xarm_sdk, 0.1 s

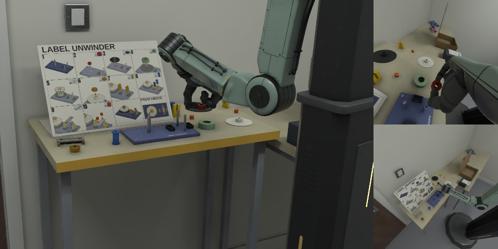R 482 -80 935, 28 -11 -95, -35 -94 1, 12, tips 22 34 129, 24 77 131, 9 54 76, -14 51 68. Base. Camera -688 893 1372, 75 -59 -31, -61 -79 4
arm.set_servo_cartesian([481.7, -79.9, 935.4, 179.4, -17.4, -20.5])
arm.set_gripper_position(92)
arm.move_thumb(22.4, 33.7, 128.8)
arm.move_index(23.9, 76.6, 131.0)
arm.move_middle(8.6, 54.1, 76.4)
arm.move_ring(-13.7, 51.3, 67.5)
base.move(0.0, 0.0, 0.0)

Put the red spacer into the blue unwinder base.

arm.set_servo_cartesian([505.4, -27.4, 947.4, 179.7, -17.0, -11.3])
arm.set_gripper_position(0)
arm.move_thumb(23.5, 43.1, 125.2)
arm.move_index(25.5, 64.6, 126.2)
arm.move_middle(8.6, 53.9, 76.4)
arm.move_ring(-13.7, 52.0, 66.9)
